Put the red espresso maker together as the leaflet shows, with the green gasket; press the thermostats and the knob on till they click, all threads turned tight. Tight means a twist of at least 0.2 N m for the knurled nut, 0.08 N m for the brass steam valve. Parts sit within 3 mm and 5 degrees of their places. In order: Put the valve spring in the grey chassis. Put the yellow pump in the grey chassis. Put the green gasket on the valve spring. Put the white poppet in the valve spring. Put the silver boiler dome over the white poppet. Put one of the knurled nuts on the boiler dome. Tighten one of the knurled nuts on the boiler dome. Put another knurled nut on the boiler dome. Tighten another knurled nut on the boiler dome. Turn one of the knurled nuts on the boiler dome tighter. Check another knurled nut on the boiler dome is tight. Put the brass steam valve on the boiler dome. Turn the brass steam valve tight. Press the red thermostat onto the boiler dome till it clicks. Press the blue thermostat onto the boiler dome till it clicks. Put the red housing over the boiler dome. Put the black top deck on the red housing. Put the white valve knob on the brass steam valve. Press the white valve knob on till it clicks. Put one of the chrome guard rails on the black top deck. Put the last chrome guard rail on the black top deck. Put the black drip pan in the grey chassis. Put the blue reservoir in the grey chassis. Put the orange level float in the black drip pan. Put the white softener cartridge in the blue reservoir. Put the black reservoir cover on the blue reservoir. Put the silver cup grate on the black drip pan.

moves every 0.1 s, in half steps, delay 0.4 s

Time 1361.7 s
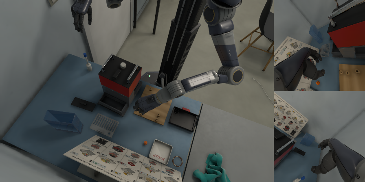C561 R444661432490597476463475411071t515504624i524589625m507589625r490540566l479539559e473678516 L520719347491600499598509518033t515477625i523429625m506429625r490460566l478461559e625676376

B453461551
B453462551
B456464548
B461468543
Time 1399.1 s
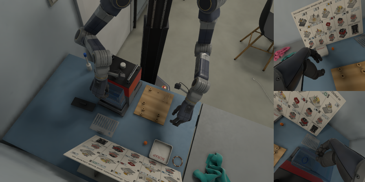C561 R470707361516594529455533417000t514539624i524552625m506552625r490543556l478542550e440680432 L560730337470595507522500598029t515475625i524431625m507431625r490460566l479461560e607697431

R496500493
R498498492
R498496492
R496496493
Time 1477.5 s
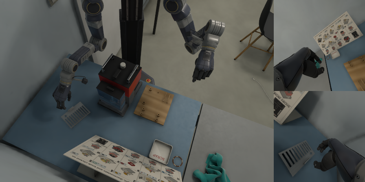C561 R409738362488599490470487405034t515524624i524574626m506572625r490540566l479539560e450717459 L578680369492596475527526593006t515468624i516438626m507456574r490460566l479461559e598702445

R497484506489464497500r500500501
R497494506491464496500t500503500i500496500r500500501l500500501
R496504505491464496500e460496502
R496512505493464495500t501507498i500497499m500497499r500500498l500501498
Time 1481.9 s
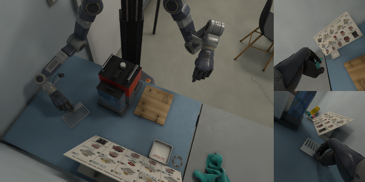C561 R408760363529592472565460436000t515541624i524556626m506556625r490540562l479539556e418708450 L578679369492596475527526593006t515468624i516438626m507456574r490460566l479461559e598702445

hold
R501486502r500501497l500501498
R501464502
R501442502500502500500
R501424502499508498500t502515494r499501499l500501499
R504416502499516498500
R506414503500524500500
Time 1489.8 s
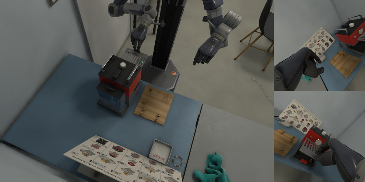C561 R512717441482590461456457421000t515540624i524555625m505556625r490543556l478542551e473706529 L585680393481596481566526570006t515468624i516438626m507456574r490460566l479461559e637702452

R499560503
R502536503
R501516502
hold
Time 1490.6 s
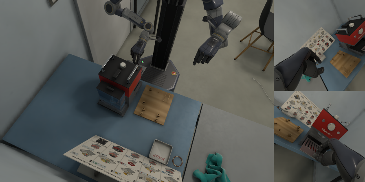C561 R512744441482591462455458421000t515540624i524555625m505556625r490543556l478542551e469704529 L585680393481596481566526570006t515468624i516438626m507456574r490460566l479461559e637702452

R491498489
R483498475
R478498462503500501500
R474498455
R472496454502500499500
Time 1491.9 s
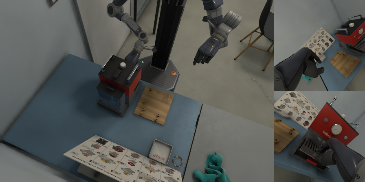C561 R501747421476587456456450425000t515540624i524555625m505556625r490543556l478542551e475707525 L585680393481596481566526570006t515468624i516438626m507456574r490460566l479461559e637702452

hold
hold
hold
hold
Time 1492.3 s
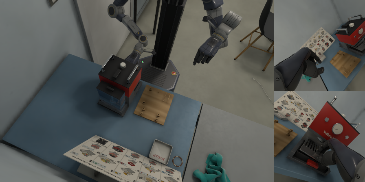C561 R500747420475584452457446427000t515540624i524555625m505556625r490543556l478542551e475707525 L585680393481596481566526570006t515468624i516438626m507456574r490460566l479461559e637702452

R499498503t502515494i498492497m500492496
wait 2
R498498501
R497498499
R496500498500500500500
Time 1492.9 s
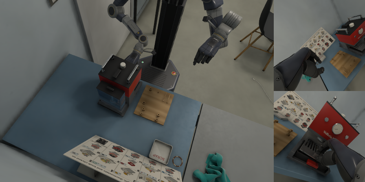C561 R500747420475584452457446427000t514541624i524555625m505556625r490543556l478542551e475707525 L585680393481596481566526570006t515468624i516438626m507456574r490460566l479461559e637702452

R497500495502500499500
R497502495503500498500
R498504497
R498504497502500499500
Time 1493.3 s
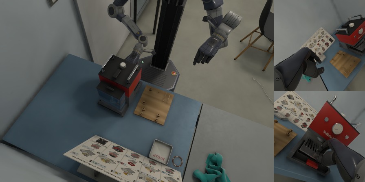C561 R499748419475585453457447427000t514541624i524555625m505556625r490543556l478542551e475707524 L585680393481596481566526570006t515468624i516438626m507456574r490460566l479461559e637702452

R497506499
R498506501502500499500
R500506504502498499500
R501504506502494499500
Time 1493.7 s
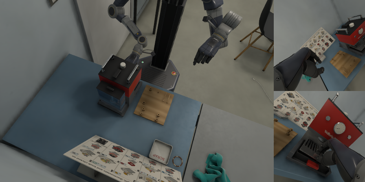C561 R499749417476586455456449426000t514541624i524555625m505556625r490543556l478542551e476707524 L585680393481596481566526570006t515468624i516438626m507456574r490460566l479461559e637702452

R500502504503494498500
R499498503507496496500
R498498501509498495500
R497498499509500495500t501514495m500492496
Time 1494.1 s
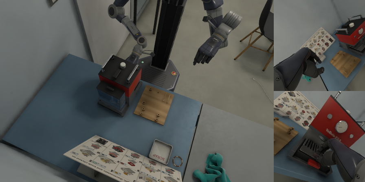C561 R499750418478587456458451424000t514541624i524555625m505556625r490543556l478542551e475707524 L585680393481596481566526570006t515468624i516438626m507456574r490460566l479461559e637702452

R499498498509502495500
R499498498509502495500
R499496498507500496500
R497496499505500497500
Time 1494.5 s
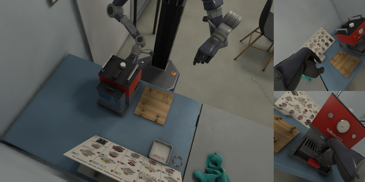C561 R499750418482591462457458420000t514541624i524555625m506556625r490543556l478542551e474706523 L585680393481596481566526570006t515468624i516438626m507456574r490460566l479461559e637702452

hold
hold
R498498501
hold
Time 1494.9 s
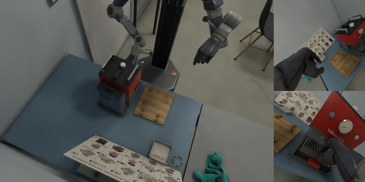C561 R499750417485593467455463418000t514540624i524555625m506556625r490543556l478542551e474706522 L585680393481596481566526570006t515468624i516438626m507456574r490460566l479461559e637702452

hold
Rt501507497i499496498m500496498
Rt499500500i500499500m500499500
Rt500499500i500502500m500502500
Rt500497500i500503500m500503500
Rt500496500i500504500m500504500
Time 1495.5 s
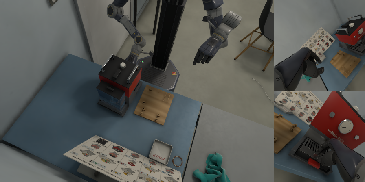C561 R499750417484593467455463419000t514540624i524555625m506556625r490543556l478542551e474706521 L585680394481596481566526570006t515468624i516438626m507456574r490460566l479461559e637702452

Rt500493500i500505500m500505500r500499502l500499501
Rt501492501i500503500m500506500r500497503l501497503
Rt501491501m500507500r500498506l500499504
Rt501490502r500499504l500499503
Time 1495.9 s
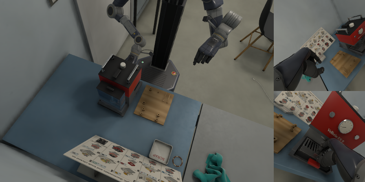C561 R499751417484593466455463419004t514539623i524559625m506558625r490543556l478542551e474706522 L585680394481596481566526570006t515468624i516438626m507456574r490460566l479461559e637702452

Rt502489502m500507501l501500506
R502494499497500502500t502488503m501507501r500500502
R511492496488500507500t502487503r500500502
R523490492483500510500t502487503m501507501r500500502
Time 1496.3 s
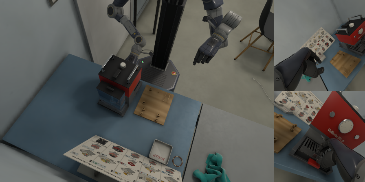C561 R499751417484593466455463419007t514538622i524561625m506559624r490541561l478540555e474706522 L585680394481596481566526570006t515468624i516438626m507456574r490460566l479461559e637702452

R533488488481500511500t502488503m501507502r500500502
R536488486481498511500r500500502
R537490488481498511500t500500501r500500502
R534486499486498508500t499507499
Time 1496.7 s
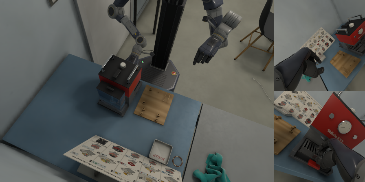C561 R502749416479588457457452424016t515531624i524561625m506562624r490541564l479540559e477708522 L585679394482596481566526570006t515468624i516438626m507456574r490460566l479461559e637702452

R528484514t499508498m500503501
R524484526498500501500
R522486531m500496500
R519488526t499501500m500494499
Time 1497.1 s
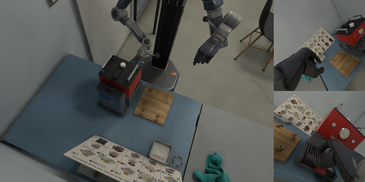C561 R508748414474581447460441429021t516527626i524561625m507565626r490540566l479540559e482710520 L585680393481596481566526570006t515468624i516438626m507456574r490460566l479461559e637702452

R514490520
R510494513
hold
hold
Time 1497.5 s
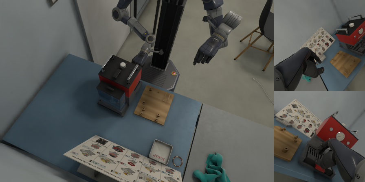C561 R514744420474580446461441430015t515533624i524561625m507563626r490541566l479540559e482711522 L585680394481596481566526570006t515468624i516438626m507456574r490460566l479461559e637702452

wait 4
R499498503
hold
hold
hold
R492508514501500502500
R483518526
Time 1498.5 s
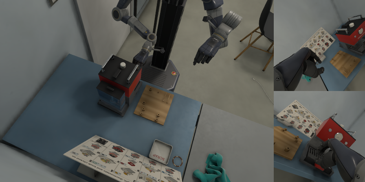C561 R515744421474581447461441430014t515533624i524561625m507561626r490541566l479540559e482711522 L585680393481596481566526570006t515468624i516438626m507456574r490460566l479461559e637702452

R476524534503498501500
R472530539505498502500
R470536533
R473542522503498501500
R483538510
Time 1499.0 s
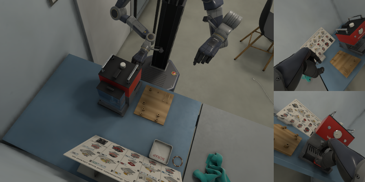C561 R511748426474581448462442428014t515533624i524561625m507561626r490541566l479540559e477708523 L585680393481596481566526570006t515468624i516438626m507456574r490460566l479461559e637702452

R489528501
R496514500
hold
hold
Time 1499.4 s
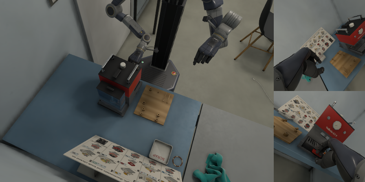C561 R506757430474582449463442427014t515533624i524561625m507561626r490541566l479540559e472705524 L585680394481596481566526570006t515468624i516438626m507456574r490460566l479461559e637702452

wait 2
R499500498
R497500495
R497500495
R497498495
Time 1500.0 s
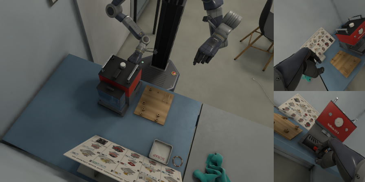C561 R505758430474582449463443427014t515533624i524561625m507561626r490541566l479540559e472705524 L585680394481596481566526570006t515468624i516438626m507456574r490460566l479461559e637702452

hold
R497500499m499501500
R497500499
hold
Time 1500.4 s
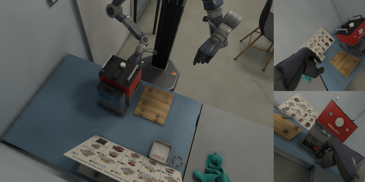C561 R505758428474582449463443427013t515533624i524561625m507560625r490541566l479540559e472705524 L585680394481596481566526570006t515468624i516438626m507456574r490460566l479461559e637702452

R497500499
Rm500502501
hold
Rm501503502
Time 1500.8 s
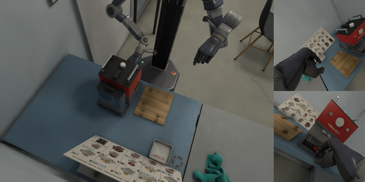C561 R504758428474582449463443427013t515533624i524561625m506559624r490541566l479540559e472705524 L585680394481596481566526570006t515468624i516438626m507456574r490460566l479461559e637702452

hold
Rm501504502
R500500504
R508500518m500504502
R517494534
R517470541505496497500m500499500
R510448538511492496500m500498499
R504434532513490495500
R500428525515490494500
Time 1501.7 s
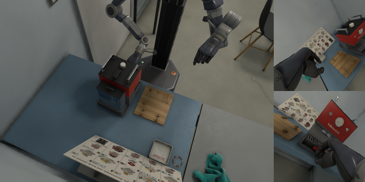C561 R506757431474582449463443427014t515533624i524561625m507563627r490541566l479540559e471705525 L585680393481596481566526570006t515468624i516438626m507456574r490460566l479461559e637702452

R498428522515490494500
R498428522515490494500
R498426522513492495500
R499428523513492495500
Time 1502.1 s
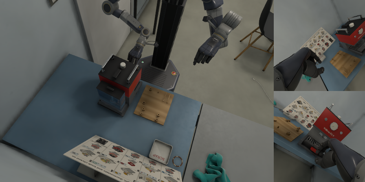C561 R508746438480587454466450421013t515533624i524561625m507561626r490541566l479540559e462698527 L585679394481596481566527570006t515468624i516438626m507456574r490460566l479461559e637702452

R499442519511492496500
R501460513508494498500
R502480508503496498500
hold
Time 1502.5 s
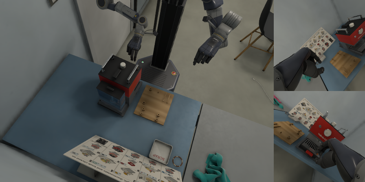C561 R508730443487592463470461413013t515533624i524561625m507561626r490541566l479540559e456691529 L585680393481596481566526570006t515468624i516438626m507456574r490460566l479461559e637702452

R498498501
hold
hold
hold
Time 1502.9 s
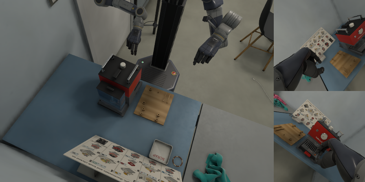C561 R508723445490594467473466410013t515533624i524561625m507561626r490541566l479540559e454689530 L585680394481596481566526570006t515468624i516438626m507456574r490460566l479461559e637702452

Rt500491500i500508500m500508500 Lt499508500i499492500
Rt500483500i500516500m500516500 Lt499516500i499484500
Rm500515500
Lt500509500
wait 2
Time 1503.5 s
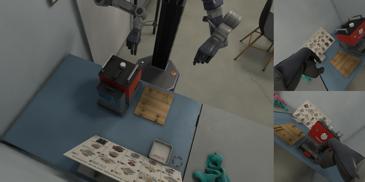C561 R507723445490594467473466410028t515526625i524568625m507568626r490541566l479540559e454689530 L585680394481596481566526570016t515475625i515431626m507456574r490460566l479461559e637702452

hold
hold
hold
hold
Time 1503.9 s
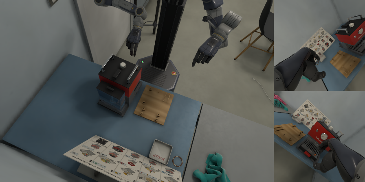C561 R507723445490594467473466410046t515516624i524577625m507577626r490541566l479540559e454689530 L585680394481596481566526570030t515484624i515422626m507456574r490460566l479461559e637702452

hold
hold
hold
hold
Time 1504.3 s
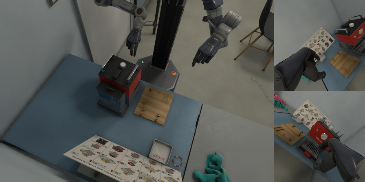C561 R507723445490594467473466410046t515516624i524577625m507577626r490541566l479540559e454689530 L585680394481596481566526570030t515484625i515422626m507456574r490460566l479461559e637702452

hold
hold
hold
hold
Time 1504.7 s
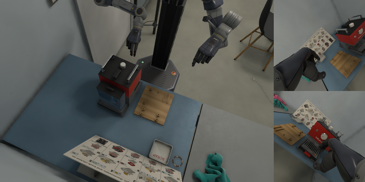C561 R507723445490594467473466410046t515516624i524577625m507577626r490541566l479540559e454689530 L585680394481596481566526570030t515484625i515422626m507456574r490460566l479461559e637702452

done
